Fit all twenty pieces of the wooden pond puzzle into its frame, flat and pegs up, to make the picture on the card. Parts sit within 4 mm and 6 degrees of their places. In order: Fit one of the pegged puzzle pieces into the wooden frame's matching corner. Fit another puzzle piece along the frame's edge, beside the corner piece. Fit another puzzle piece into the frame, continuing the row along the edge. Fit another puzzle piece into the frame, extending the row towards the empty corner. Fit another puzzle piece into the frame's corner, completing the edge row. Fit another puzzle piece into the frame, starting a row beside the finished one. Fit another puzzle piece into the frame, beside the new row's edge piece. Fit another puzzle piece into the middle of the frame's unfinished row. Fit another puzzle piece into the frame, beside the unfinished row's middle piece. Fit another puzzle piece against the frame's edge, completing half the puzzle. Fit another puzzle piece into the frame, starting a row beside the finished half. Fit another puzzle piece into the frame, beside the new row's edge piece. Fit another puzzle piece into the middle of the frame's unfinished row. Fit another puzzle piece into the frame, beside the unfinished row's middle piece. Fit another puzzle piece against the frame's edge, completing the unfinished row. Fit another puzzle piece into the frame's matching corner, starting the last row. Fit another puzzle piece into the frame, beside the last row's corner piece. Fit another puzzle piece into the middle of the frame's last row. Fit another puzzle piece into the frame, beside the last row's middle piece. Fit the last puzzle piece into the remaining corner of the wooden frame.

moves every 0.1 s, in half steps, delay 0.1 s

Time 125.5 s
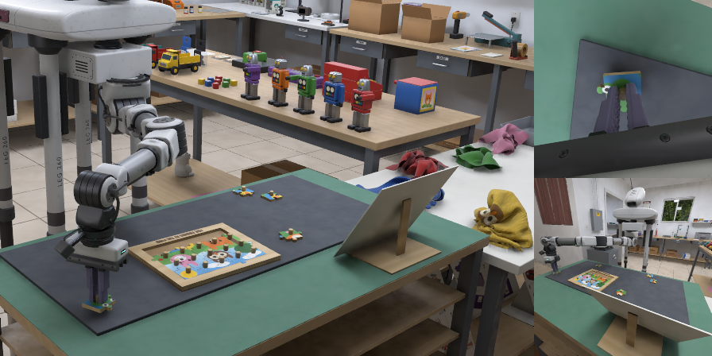C519 R428677567501600499405501532010e449619655

R519466562500512500500
R522480584500516500500
R529488601501516501500
R532492612501516501500
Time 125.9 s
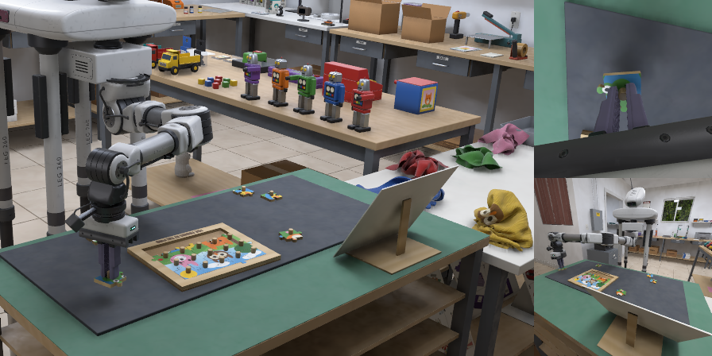C519 R432671581502600498409502541010e463613664

R532496618501518501500
R531500619503518500500
R530502617503516500500
R532504615503516500500e559502592
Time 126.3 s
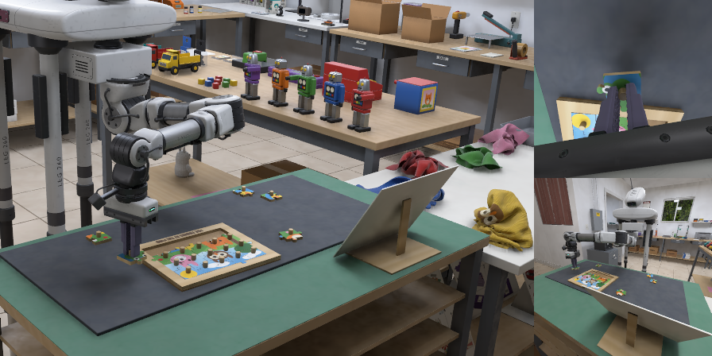C519 R440670609501600498415502553010e485609688

R530506608501516501500
R526508595501516501500
R519508576503516500500
R514508555503514500500
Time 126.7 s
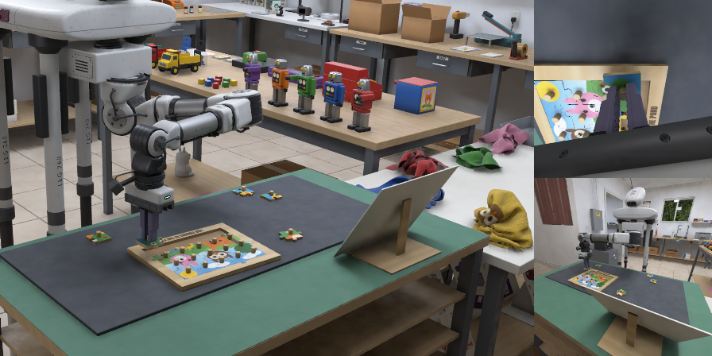C519 R445671629501600499422502563010e494610705

R510512534
R505520518500504500500
R502528507
R501530501
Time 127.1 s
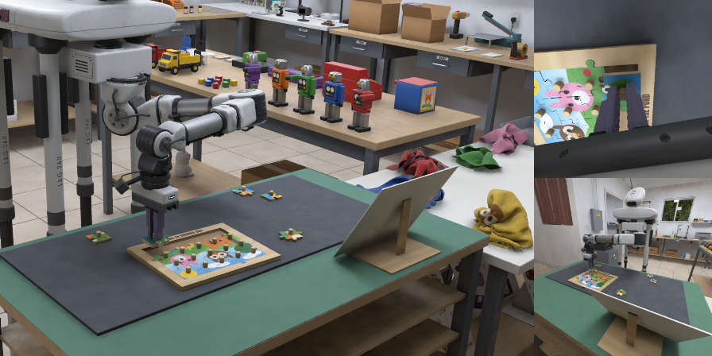C519 R446675634501600499425501566010e496611709

R501520499
hold
hold
R500500500
hold
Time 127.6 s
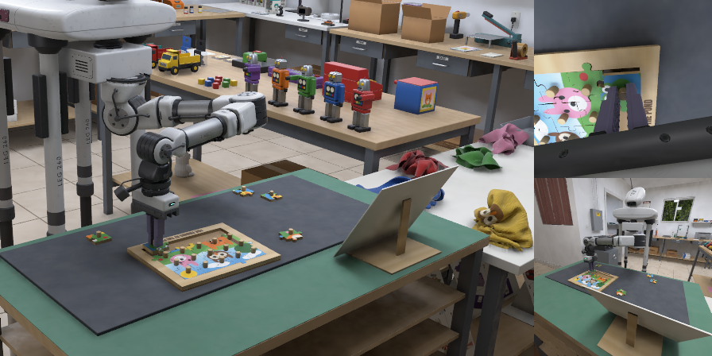C519 R446678634501600499425501566010e496613709

R499500499
R497502494
hold
R499504499
R500506500
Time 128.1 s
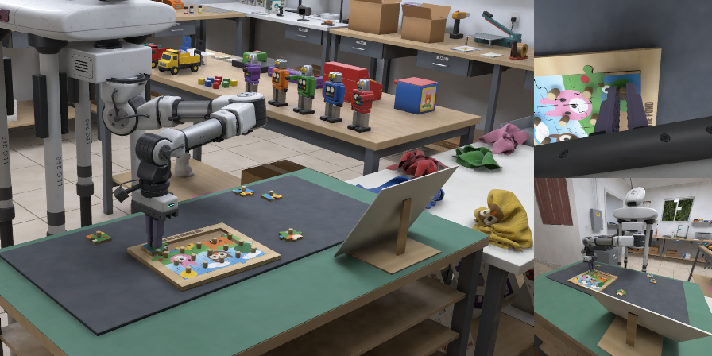C519 R446678633501600499425501566010e496613709

R500508500
hold
hold
hold
